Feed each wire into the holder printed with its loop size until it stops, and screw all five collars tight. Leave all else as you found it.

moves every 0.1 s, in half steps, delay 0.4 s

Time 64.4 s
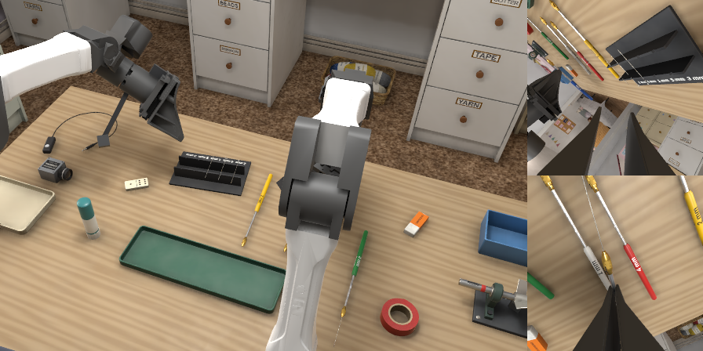C546 R535698422501599513418494556003 L464685452580559488469557576027

R510554500500490497500 L530572489457462527500
R507534505502494499500 L521560485
R503520507 L511540488
hold
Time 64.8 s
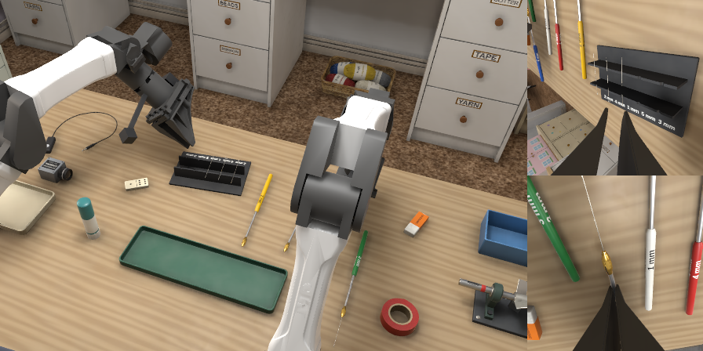C546 R545709419504599511408499539003 L470691455571570492434570528015

hold
R503508500 L506492508504496499500
L505494506
hold
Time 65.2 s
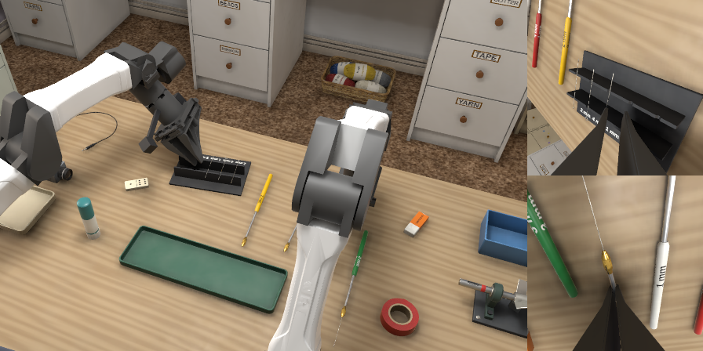C546 R545712419504599512407499537003 L472700452565575487426566514015

hold
R500506500500498500517
hold
hold
